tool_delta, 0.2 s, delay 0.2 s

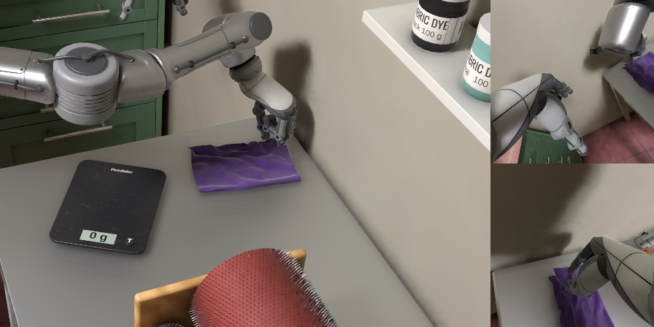R 149 1006 1248, 3 100 -1, 88 -3 -47, 7, tips 16 34 134, 18 67 137, 7 47 79, -11 43 70. L -108 843 1413, 0 100 0, -89 0 -45, 104, tips 9 10 133, 25 -112 135, 6 -113 135, -11 -113 131. Camera 1047, 6 65 75, 100 -9 0

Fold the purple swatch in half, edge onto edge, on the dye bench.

R505489500503505467505t499498500i499505499m500500501r500500500 L500500500500500500500
